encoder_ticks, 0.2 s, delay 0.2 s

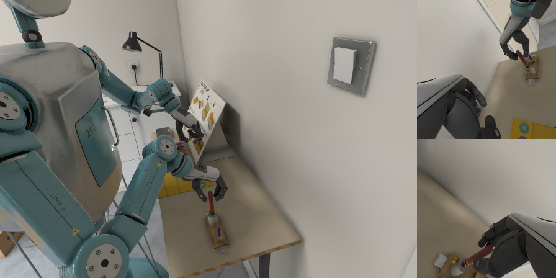R joints 33 26 -60 121 1 -90 62, 426 -79 855, 7 1 -100, 100 4 7, 20, tips 15 29 125, 24 64 125, 7 65 125. L joints 23 43 -35 138 34 -78 24, 388 141 922, 6 -4 -100, -82 56 -7, 11, tips 17 -28 106, 17 -66 108, 6 -44 74. Torso joints 323. Base. Camera 401 -644 1353, 6 88 -47, 99 -11 -8
2428,2341,1362,3420,2055,1022,2754,20,15,29,125,24,64,125,7,65,125,2311,2535,1654,3613,2430,1164,2318,11,17,-28,106,17,-66,108,6,-44,74,323,0,0,2048

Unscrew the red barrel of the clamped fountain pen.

2411,2191,1368,3333,1887,795,2930,20,15,29,125,24,64,125,7,65,126,2312,2535,1654,3613,2430,1164,2318,12,17,-28,106,18,-65,107,6,-43,74,323,0,0,2048
